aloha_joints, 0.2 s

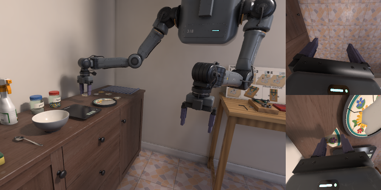R joints 15 26 59 61 -46 -90 -30, 337 -690 874, 1 0 -100, -24 97 0, 47. L joints 8 -3 -20 94 0 -103 20, 454 96 905, 0 0 -100, 0 100 0, 94. Torso joints 552. Base. Camera 1053 192 1171, -84 -48 -26, -51 86 5
[0.141, -0.052, -0.342, 1.644, -0.007, -1.796, 0.353, 1.00, 0.253, 0.448, 1.030, 1.062, -0.804, -1.564, -0.528, 0.50, 0.552, 0.000, 0.000, 0.000]

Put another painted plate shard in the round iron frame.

[0.141, -0.053, -0.343, 1.644, -0.006, -1.795, 0.353, 1.00, 0.177, 0.231, 1.050, 1.339, -0.647, -1.644, -0.218, 0.38, 0.552, 0.000, 0.000, 0.000]
